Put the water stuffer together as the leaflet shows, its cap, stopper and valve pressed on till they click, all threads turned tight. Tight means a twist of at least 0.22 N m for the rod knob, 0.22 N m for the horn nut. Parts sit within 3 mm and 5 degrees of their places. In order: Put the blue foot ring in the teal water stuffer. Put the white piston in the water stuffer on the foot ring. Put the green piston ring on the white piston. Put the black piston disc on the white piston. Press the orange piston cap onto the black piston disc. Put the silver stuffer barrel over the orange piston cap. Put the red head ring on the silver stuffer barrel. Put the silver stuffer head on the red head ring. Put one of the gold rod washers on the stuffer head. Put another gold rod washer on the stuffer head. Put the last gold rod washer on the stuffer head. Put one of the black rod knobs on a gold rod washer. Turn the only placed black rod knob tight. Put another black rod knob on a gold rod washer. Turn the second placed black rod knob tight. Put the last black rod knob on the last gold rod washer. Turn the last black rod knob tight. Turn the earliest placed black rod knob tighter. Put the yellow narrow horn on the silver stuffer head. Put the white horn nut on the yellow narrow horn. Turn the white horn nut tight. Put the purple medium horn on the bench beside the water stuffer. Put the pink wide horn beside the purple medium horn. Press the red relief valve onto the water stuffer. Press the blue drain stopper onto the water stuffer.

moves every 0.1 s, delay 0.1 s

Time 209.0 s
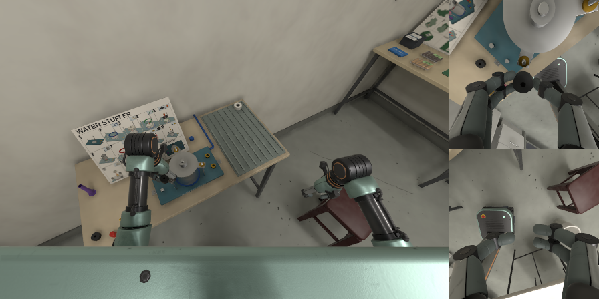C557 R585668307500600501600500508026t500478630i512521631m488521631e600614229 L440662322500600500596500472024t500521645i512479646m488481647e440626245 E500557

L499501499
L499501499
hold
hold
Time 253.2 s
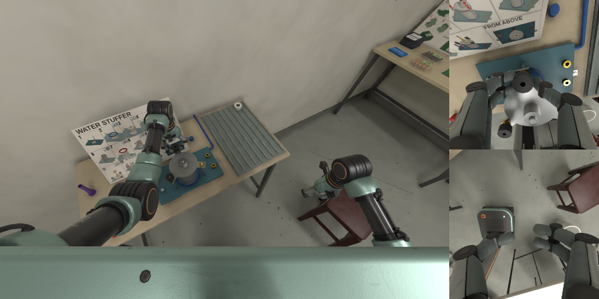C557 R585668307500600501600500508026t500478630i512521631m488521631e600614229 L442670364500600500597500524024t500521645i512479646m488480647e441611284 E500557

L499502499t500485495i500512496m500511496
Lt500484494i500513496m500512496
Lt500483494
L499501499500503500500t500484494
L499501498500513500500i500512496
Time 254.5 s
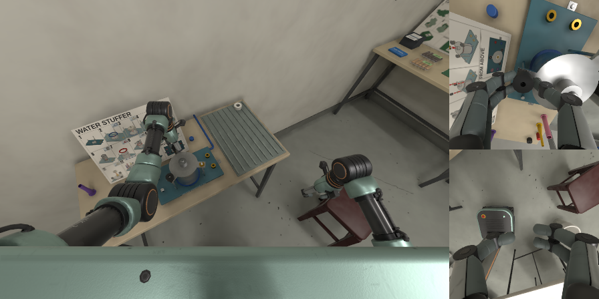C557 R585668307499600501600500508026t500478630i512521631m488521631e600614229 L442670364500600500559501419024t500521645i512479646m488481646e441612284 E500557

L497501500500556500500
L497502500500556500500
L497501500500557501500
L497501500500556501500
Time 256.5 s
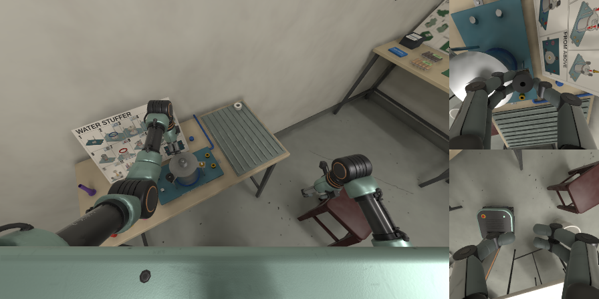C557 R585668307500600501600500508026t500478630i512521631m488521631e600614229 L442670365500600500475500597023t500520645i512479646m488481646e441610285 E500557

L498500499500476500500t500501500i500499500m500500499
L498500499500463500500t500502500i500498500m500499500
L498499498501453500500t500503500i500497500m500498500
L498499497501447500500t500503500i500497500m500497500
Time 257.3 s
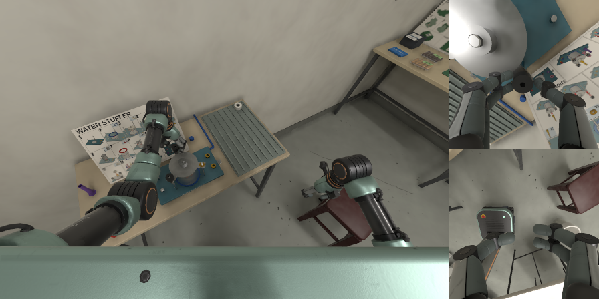C557 R585667307500600501600500508026t500478630i512521631m488521631e600614229 L441670364500600500401500517033t500526646i512475646m488476647e441611284 E500557

L500499498500446500500i500499501m500499500
L500500498500444500500
L500499499501445500500
L500499499501445500500
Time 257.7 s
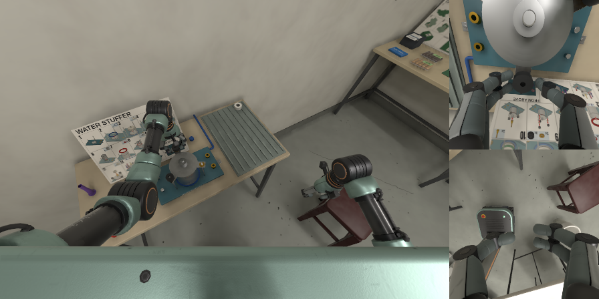C557 R585667307500600501600500508026t500478630i512521631m488521631e600614229 L441670364499600500421499439035t500527646i512474647m488475647e441611284 E500557

L500499498500444500500
L500499499500444499500
L500499499501445500500
L500499499501444500500
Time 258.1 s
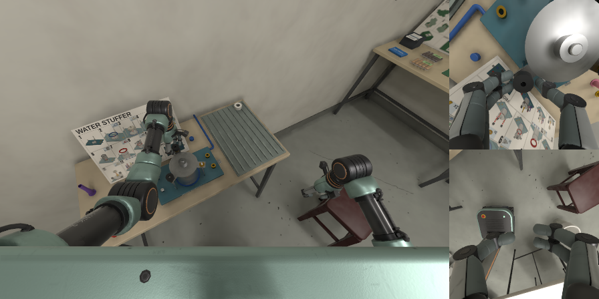C557 R585667307500600501600500508026t500478630i512521631m488521631e600614229 L442670364500600500502500400035t500527646i512474647m488474647e441611284 E500557

L500499499500445500500
L500499499500445500500
L500499500501444500500
L500500499501445500500
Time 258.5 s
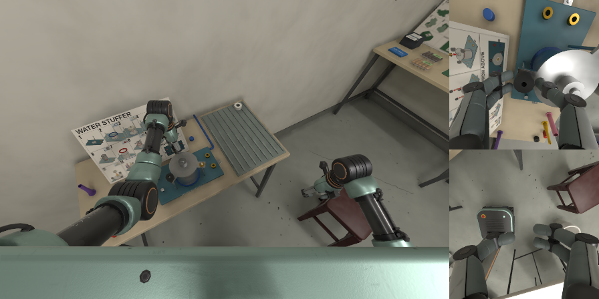C557 R585667307500600501600500508026t500478630i512521631m488521631e600614229 L442670364499600500568500427035t500527646i512474647m488474647e441611284 E500557

L500499499500445500500
L499499499500445500500
L499499500501445500500
L499499500501445500500
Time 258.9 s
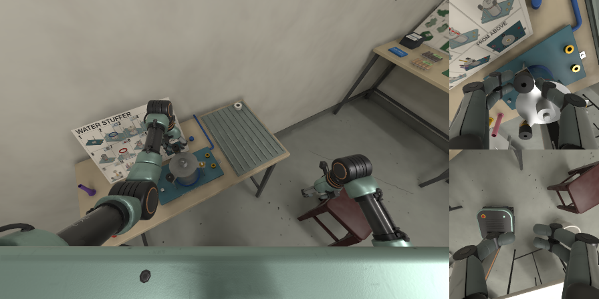C557 R585667307500600501600500508026t500478630i512521631m488521631e600614229 L442670364499600500599501511035t500527646i512474647m488474647e441611284 E500557

L499499499500445499500
L499499499500445499500
L499499499500445500500
L499499499500451500500
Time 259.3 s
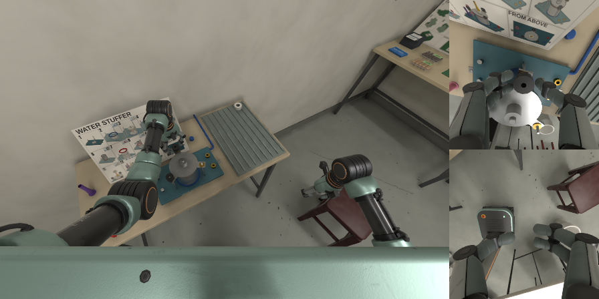C557 R585668307500600501600500508026t500478630i512521631m488521631e600614229 L442670364500600500567500574035t500527646i512474647m488474647e441611284 E500557

L500499499500468500500
hold
hold
L499499499
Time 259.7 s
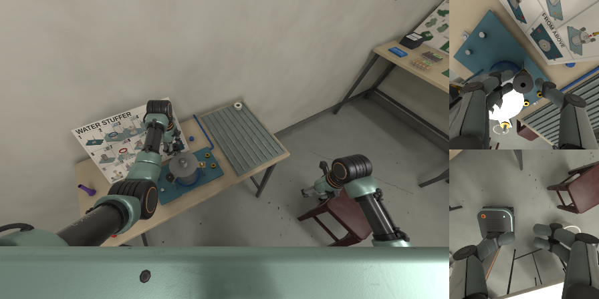C557 R585668307500600501600500508026t500478630i512521631m488521631e600614229 L442670364500600500526500597035t500527646i512474647m488474647e441611284 E500557

Lt500495500i500505500m500504500
L499499499500503500500i500506500m500505500
L499499499500506500500t500495500i500506500m500505500
L499499499500508500500t500499500i500506500m500505500
L500499499500513500500t500497499i500503499m500502499
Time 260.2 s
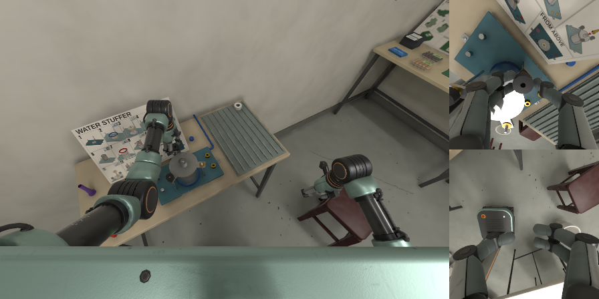C557 R585667307500600501600500508026t500478630i512521631m488521631e600614229 L442670364500600500532500595028t500523646i512479647m488478647e441611285 E500557

L500499499501529500500t500491497i500506497m500505498
L500500499501546500500t500486495i500510496m500508497
L500499499500554500500t500485495i500512496m500509497
L499499498500556500500m500509497
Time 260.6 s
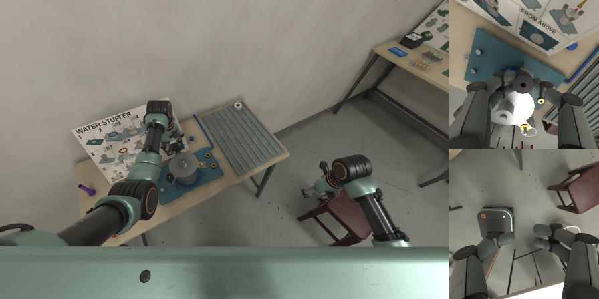C557 R585668307500600501600500508026t500478630i512521631m488521631e600614229 L442670364500600500566500575025t500522645i512479647m488480646e441611284 E500557

L499499498500556500500
L499499498500555500500
L499499498500556500500
L498499498500555500500
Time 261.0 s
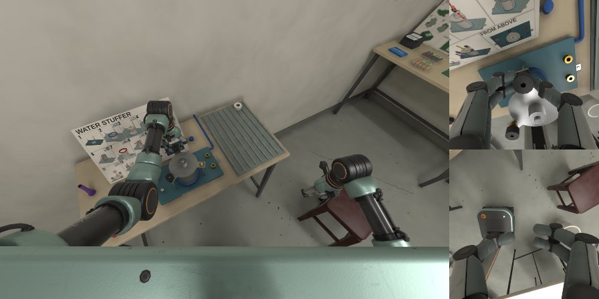C557 R585668307499600501600500508026t500478630i512521631m488521631e600614229 L442670364500600500600500501024t500521645i512480646m488480646e441611284 E500557

L498499498500555500500
L498499499500555500500
L498499499500555500500
L498499499500555500500
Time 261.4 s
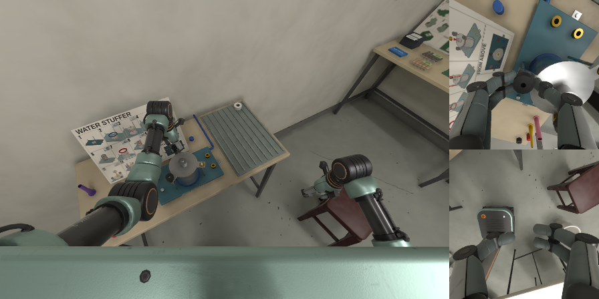C557 R585668307499600501600500508026t500478630i512521631m488521631e600614229 L442670364500600500568500427024t500521645i512480646m488480646e441611284 E500557

L498499499500555500500
L498499499500556500500
L498499499500555500500
L498499500500556500500
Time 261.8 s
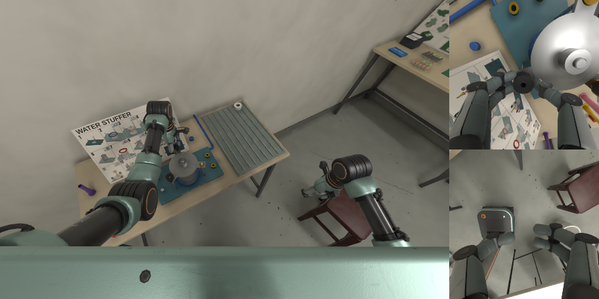C557 R585668307500600501600500508026t500478630i512521631m488521631e600614229 L442670364500600500482500402024t500521645i512480646m488480646e441611284 E500557

L498499500500555500500
L498499500500555500500
L498499500501555500500
L498499500501556500500
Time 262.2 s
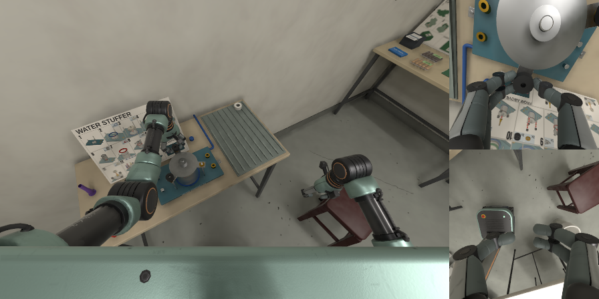C557 R585668307500600501600500508026t500478630i512521631m488521631e600614229 L441670364500600500422500438024t500521645i512480646m488480646e441611284 E500557

L498499500500556500500
L499499501500556500500
L499499501500555500500
L499499500500556500500
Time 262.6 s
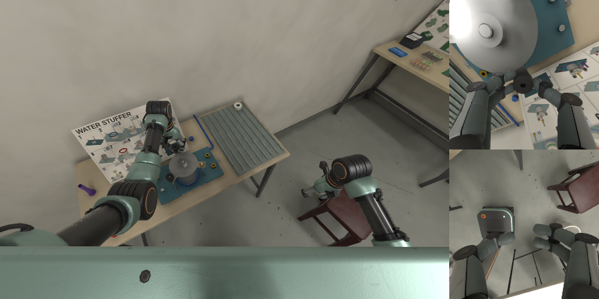C557 R585668307500600501600500508026t500478630i512521631m488521631e600614229 L441670364500600500401500516024t500521645i512479647m488480646e441611284 E500557

L499499500500555500500
L500499500500554500500
L500499500501546500500
L500499499501537500500
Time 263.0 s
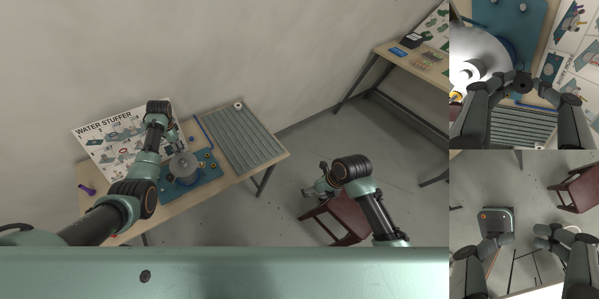C557 R585668307500600501600500508026t500478630i512521631m488521631e600614229 L441671364500600499444500583024t500521645i512479647m488480646e441611285 E500557

L500499499500522500500
hold
hold
hold
